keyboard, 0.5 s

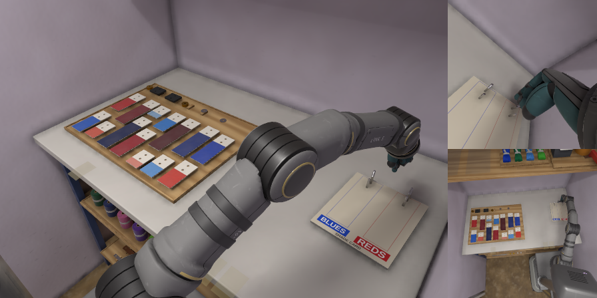R 394 546 598, 4 100 4, 79 -5 61, 0, tips 18 37 67, 15 39 104, 5 37 63. Base. Camera 651, -2 62 79, 100 4 0

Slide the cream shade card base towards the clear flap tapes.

> d17 f19 w16 l1
